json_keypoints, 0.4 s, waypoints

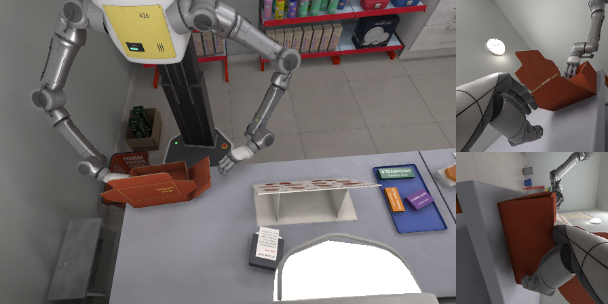R 593 -88 836, 64 40 -65, -41 90 15, 22, tips 15 31 135, 24 69 135, 6 70 135, -11 70 131. L 434 318 874, 50 -50 -71, -50 50 -71, 29, tips 15 -28 134, 25 -73 135, 6 -73 135, -11 -74 131. Base. Camera 943 476 1886, -51 -13 -85, -13 99 -7
{"right": {"points": [515.9, -135.9, 914.9, 601.3, -106.6, 833.0, 584.0, -68.5, 839.6], "thumb": [15.3, 31.0, 134.6], "index": [24.0, 68.8, 134.5], "middle": [6.3, 70.3, 134.7], "ring": [-11.1, 70.2, 131.0]}, "left": {"points": [374.7, 378.3, 959.1, 422.2, 330.2, 856.9, 446.7, 305.4, 891.8], "thumb": [14.8, -28.0, 134.3], "index": [24.6, -73.4, 135.0], "middle": [6.2, -73.5, 135.2], "ring": [-10.9, -73.8, 131.2]}, "base": [0.0, 0.0, 0.000]}

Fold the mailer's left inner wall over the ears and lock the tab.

{"right": {"points": [511.7, -136.3, 905.8, 600.3, -106.9, 827.4, 582.7, -68.7, 833.5], "thumb": [15.3, 31.7, 134.9], "index": [25.0, 69.8, 135.5], "ring": [-11.1, 70.0, 131.0]}, "left": {"points": [386.2, 355.8, 960.1, 433.6, 307.6, 858.0, 458.0, 282.9, 892.8], "thumb": [14.4, -28.1, 134.3], "index": [24.5, -73.9, 134.9], "middle": [6.1, -73.4, 135.1]}}
